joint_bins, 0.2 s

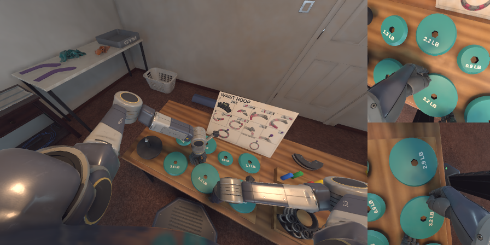R joints 43 58 -134 119 -149 73 66, 286 -87 65, 60 38 -70, -58 -40 -71, 13, tips 23 78 101, 21 106 124, 4 106 125, -13 107 122, -28 104 102. L joints 15 73 -117 86 -100 57 -58, 357 -29 65, -48 -52 -71, -51 -49 71, 13, tips 23 -77 101, 21 -106 124, 4 -105 125, -13 -107 122, -28 -104 102. Torso joints 621. Base. Camera 106 19 736, 60 16 -78, 26 -97 0

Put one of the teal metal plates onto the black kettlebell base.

123 127 135 124 133 130 125 36 128 128 128 128 128 128 128 128 128 128 128 128 128 128 128 124 127 128 130 126 128 135 36 128 128 128 128 128 128 128 128 128 128 128 128 128 128 128 128 128 128 128
